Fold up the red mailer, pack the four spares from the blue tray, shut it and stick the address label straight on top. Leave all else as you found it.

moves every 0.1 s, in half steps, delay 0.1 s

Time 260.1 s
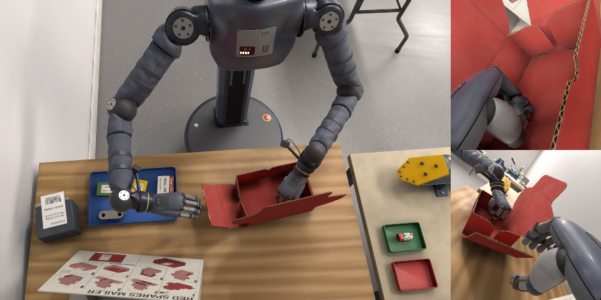C566 R482810335552586501586448498052t515514624i521580625m504581625r488582621l472584609e428784408 L562842352486597481558524578000t521456581i517453624m506457575r490460566l478461560e628808444

R499528492e506504500 Li496479504
R501528493e504502498
R498526493500500497500e504504498
R498528493501498496500
R501530493
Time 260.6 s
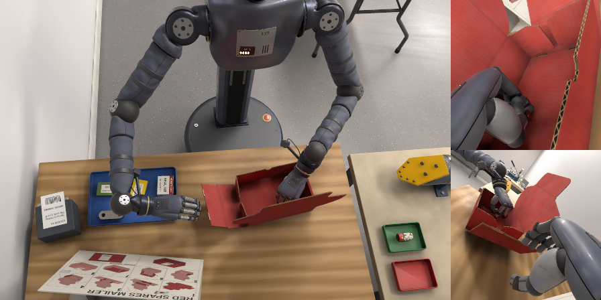C566 R482816335554584501584446499053t515513624i521581625m504581625r488582621l472584609e429786407 L562842352486597481558524578000t521456581i517453624m506457575r490460566l478461560e628808444

R506532492501498496500
R514536496 Li496479504
R523542498501498496500
R531534500501498496500 Li496478504
R540512500501496496500
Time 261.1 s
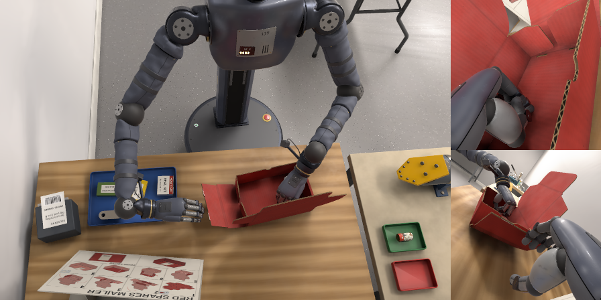C566 R485824336558582502582442501053t515513624i521581625m504581625r488582621l472584609e434789406 L562842352486597481558524578000t521456581i517453624m506457575r490460566l478461560e628808444

R544488501501494496500
R548472502501494498500
R550466503501494498500
R553468503500494497500
R556474503501492496500
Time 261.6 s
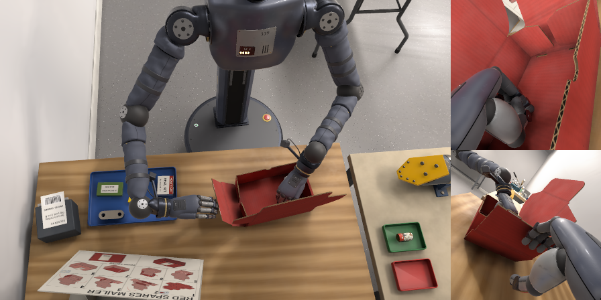C566 R497820338560580506580440505053t515513624i521581625m504581625r488582621l472584609e437791406 L562842352486597481558524578000t521456581i517453624m506457575r490460566l478461560e628808444

R557480504503492497500e514500486
R560486504503492497500e517500486
R563494503500492497500 Li496477504
R563502506500492497500m500501500
R560510506501492498500
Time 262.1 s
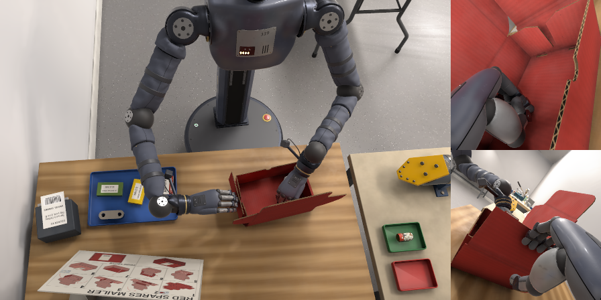C566 R514814341561578510578438510053t515513624i521580625m504580625r488582621l472584609e442792403 L562842352486597481558524578000t521456581i517453624m506457575r490460566l478461560e628808444

R554518504502494501500
R546532502500498506500
R536540501499500507500
R524546502499498510500i501500500
R516546500499498517500
